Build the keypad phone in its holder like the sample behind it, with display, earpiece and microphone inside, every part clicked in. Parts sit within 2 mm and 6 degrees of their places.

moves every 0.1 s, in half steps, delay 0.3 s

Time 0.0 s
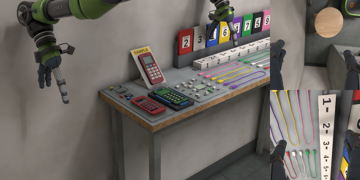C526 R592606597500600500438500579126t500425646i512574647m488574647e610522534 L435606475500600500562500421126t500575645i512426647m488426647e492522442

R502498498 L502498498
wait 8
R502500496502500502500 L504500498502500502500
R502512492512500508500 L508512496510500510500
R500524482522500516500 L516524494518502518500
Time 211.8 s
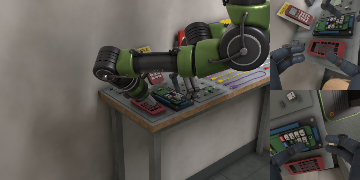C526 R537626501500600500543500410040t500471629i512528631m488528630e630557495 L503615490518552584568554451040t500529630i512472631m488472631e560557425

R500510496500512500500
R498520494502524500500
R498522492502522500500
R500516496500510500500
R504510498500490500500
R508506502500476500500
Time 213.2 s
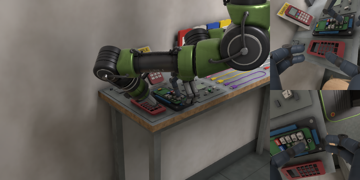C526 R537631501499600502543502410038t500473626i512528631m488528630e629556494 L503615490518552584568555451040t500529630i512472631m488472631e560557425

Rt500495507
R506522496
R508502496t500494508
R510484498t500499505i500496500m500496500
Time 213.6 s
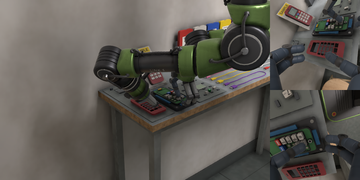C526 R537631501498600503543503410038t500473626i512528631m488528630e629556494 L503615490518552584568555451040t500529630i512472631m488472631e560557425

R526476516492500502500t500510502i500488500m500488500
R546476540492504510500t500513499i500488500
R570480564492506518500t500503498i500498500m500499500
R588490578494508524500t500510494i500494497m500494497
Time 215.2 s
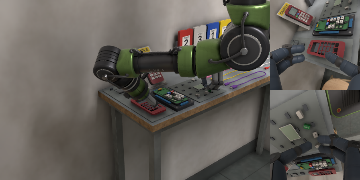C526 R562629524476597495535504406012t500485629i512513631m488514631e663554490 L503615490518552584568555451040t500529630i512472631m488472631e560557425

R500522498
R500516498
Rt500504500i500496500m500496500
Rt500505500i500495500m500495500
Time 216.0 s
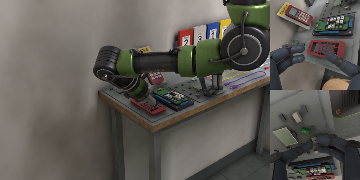C526 R562634524476597493539503408005t500488629i512510631m488511631e661554489 L503615490518552584568555451040t500529630i512472631m488472631e560557425

Rt500501498i500499498m500500499
R502494500t500501498
R502486500500502502500i500498498
R498482494502522514500i500498499
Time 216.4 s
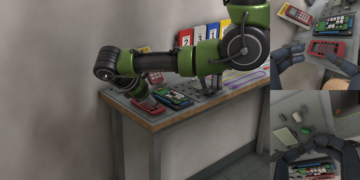C526 R562634524476597493539503408000t500491630i512509632m488507631e661554489 L503615490518552584568555451040t500529630i512472631m488472631e560557425

R494482488504546528500
R486482482502570538500
R478482480496586540500
R470484480488596538500
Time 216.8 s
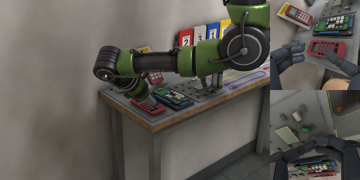C526 R562632524472596496532505405000t500491629i512509631m488507630e663554489 L503615490518552584568555451040t500529630i512472631m488472631e560557425

R466486478480600534500
R466488478472598528500
R466490476466596524500
R466490476462594518500
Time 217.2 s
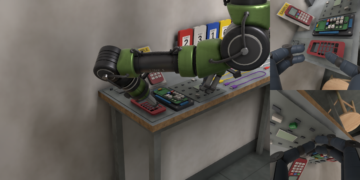C526 R558629520453587513480503402000t500491629i512509631m488507630e663554495 L503615490518552584568555451040t500529630i512472631m488472631e560557425

R466492476458592514500
R466492478454590510500
R466494478452590506500
R464494478450590502500
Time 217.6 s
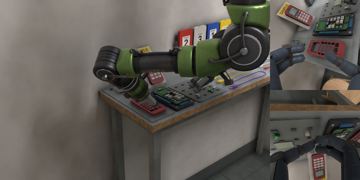C526 R551628517451584524431479431000t500491629i512509631m488507630e652556497 L503615490518552584568555451040t500529630i512472631m488472631e560557425

R464496478450590498500
R464496480452590494500
R464496480452592490500
R464498480454594486500
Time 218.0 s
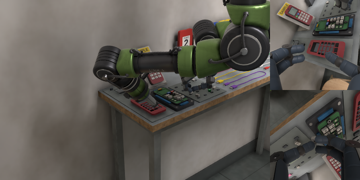C526 R545627513461589523408464485000t500491629i512509631m488507630e638557496 L503615490518552584568555451040t500529630i512472631m488472631e560557425

R464498480456596480500
R464502480462596474500
R466502480466594468500
R472502484474580466500
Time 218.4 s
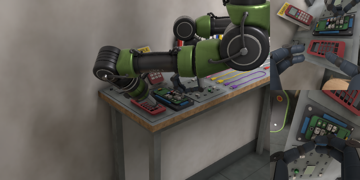C526 R539627509478597514415474546000t500491629i512509631m488507630e623556498 L503615490518552584568555451040t500529630i512472631m488472631e560557425

R480502488482560468500
R490502494490534480500
R498500496496514490500
hold
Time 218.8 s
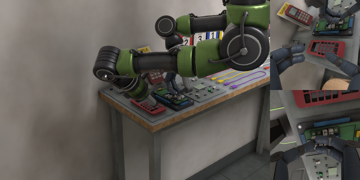C526 R533628506502600501449500586000t500491629i512509631m488507630e607551502 L503615490518552584568554451040t500529630i512472631m488472631e560557425

hold
hold
R502506500500498500500
R502512498500496500500
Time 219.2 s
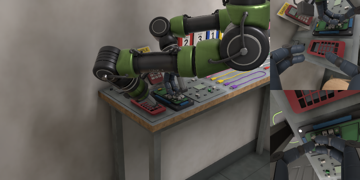C526 R532628505509600498458505591000t500491629i512509631m488507630e601549504 L503615490518552584568555451040t500529630i512472631m488472631e560557425

R500514498
R500510498500498502500t500501500
Rt500501500i500499500
Rt500499500i500501500m500501500
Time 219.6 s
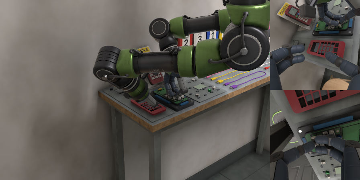C526 R533629505509600498457506590000t500491629i512509631m488507630e601549504 L503615490518552584568555451040t500529630i512472631m488472631e560557425

Rt500498500i500503500m500503500
Rt500496500i500504500m500504500
Rt500495500i500505500m500505500
Rt500496500i500503500m500504501
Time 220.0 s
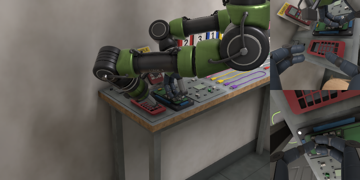C526 R532630505508600498457505590000t500491629i512509631m488508630e600549504 L503615490518552584568555451040t500529630i512472631m488472631e560557425

hold
Rt500496500i500503500m500505500
R504492500t500488500i500512500m500512500
R502486500502500502500t500486500i500514500m500514500
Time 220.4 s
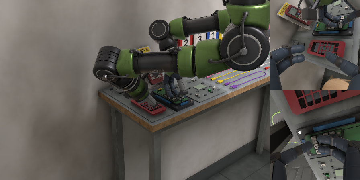C526 R532630505508600498457505590010t500486629i512514631m488513630e600549504 L503615490518552584568555451040t500529630i512472631m488472631e560557425

R494478510510500510500
R488476518518500518500
R486478524522500522500
R486484522520498522500
